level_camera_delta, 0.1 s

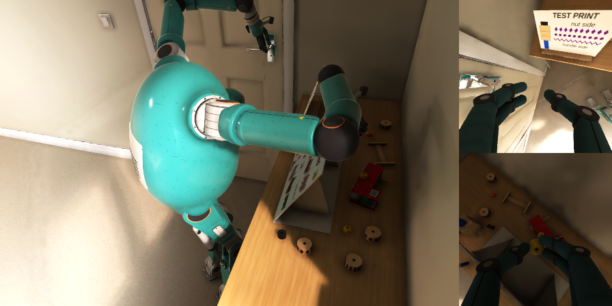R 339 640 869, 44 89 14, 37 -4 -93, 15, tips 0 -17 145, 12 13 146, -12 17 147. L 104 566 1464, 35 90 25, -14 32 -94, 27, tips 0 22 146, 12 -22 146, -12 -22 146. Base. Camera 907, -7 62 78, 99 11 0

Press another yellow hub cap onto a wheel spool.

R508545473496501503486t500510497i500494498m500491497 L500500500500500500501t500500500i500500500m500500500 B500500500
